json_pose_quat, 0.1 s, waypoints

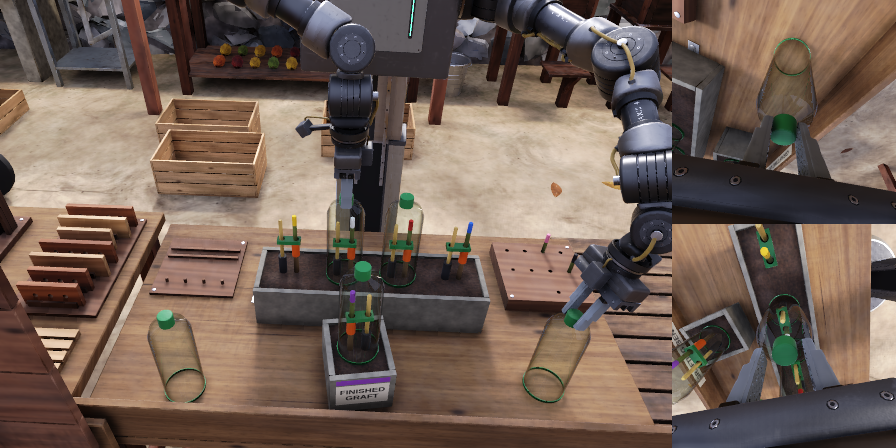R 501 -26 1098, 0 0 -100, -100 -6 0, 42. L 673 400 998, 11 -32 -94, 94 33 -1, 26. Base. Camera 1316 35 1689, -77 -8 -63, -11 99 2
{"right": {"position": [0.501, -0.026, 1.098], "rotation": [0.000, 0.730, -0.684, 0.000], "gripper": 0.042}, "left": {"position": [0.673, 0.400, 0.998], "rotation": [0.140, 0.570, 0.803, -0.103], "gripper": 0.026}, "base": [0.000, 0.000, 0.000]}

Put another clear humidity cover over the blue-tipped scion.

{"right": {"position": [0.503, -0.031, 1.143], "rotation": [-0.001, 0.730, -0.683, -0.002]}, "left": {"position": [0.672, 0.391, 1.051], "rotation": [0.140, 0.576, 0.799, -0.103], "gripper": 0.016}}
